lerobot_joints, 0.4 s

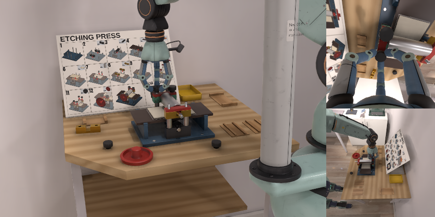R joints -28 37 85 -3 53 -131, 501 262 128, 0 0 -100, -94 34 0, 22, tips 0 -19 146, 16 9 146, -17 10 145. Torso joints 308. Base. Camera -558 561 482, 89 -27 -36, -30 -95 -2
{"j1.pos": -27.5, "j2.pos": 37.3, "j3.pos": 85.1, "j4.pos": -3.3, "j5.pos": 52.9, "j6.pos": -130.8, "grip.pos": 16, "thumb_x.pos": 0.0, "thumb_y.pos": -18.7, "thumb_z.pos": 146.0, "index_x.pos": 16.3, "index_y.pos": 9.4, "index_z.pos": 145.7, "middle_x.pos": -16.8, "middle_y.pos": 10.2, "middle_z.pos": 145.5, "t1.pos": 307.6, "forward.pos": 0.0, "left.pos": 0.0, "turn_left.pos": 0.0}

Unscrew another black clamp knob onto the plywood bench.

{"j1.pos": -27.5, "j2.pos": 37.3, "j3.pos": 85.1, "j4.pos": -3.4, "j5.pos": 52.9, "j6.pos": -167.1, "grip.pos": 21, "thumb_x.pos": 0.0, "thumb_y.pos": -23.3, "thumb_z.pos": 146.3, "index_x.pos": 20.3, "index_y.pos": 11.6, "index_z.pos": 146.2, "middle_x.pos": -20.7, "middle_y.pos": 12.8, "middle_z.pos": 145.9, "t1.pos": 307.6, "forward.pos": 0.2, "left.pos": 0.1, "turn_left.pos": 0.0}
